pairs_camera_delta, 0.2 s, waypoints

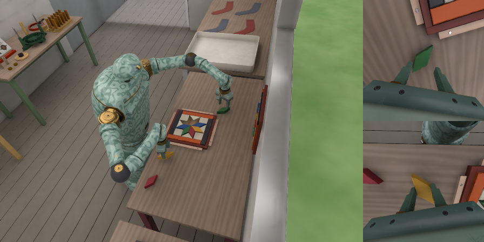R -101 192 1447, 9 67 74, 6 -74 67, 37. L 286 -109 1670, 9 67 74, -68 -50 53, 56. Base. Camera 1242, -9 -67 -74

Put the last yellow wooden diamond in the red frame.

R: position x=+8 y=-32 z=-4 rotation rx=+0.5 ry=+3.3 rz=+3.7 grip=-6 | L: position x=+0 y=+0 z=+0 | base forward=+0 left=+0 turn_left=+0.0
